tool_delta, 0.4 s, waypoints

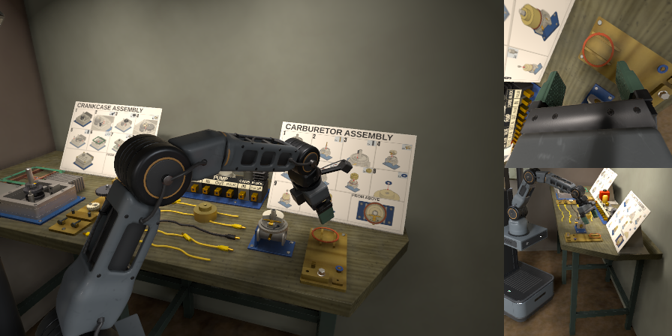R 179 396 740, 36 86 37, 41 20 -89, 84. Base. Camera 514, 1 37 93, 100 -2 0

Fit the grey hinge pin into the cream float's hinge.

R517508571499485451504 B500500500
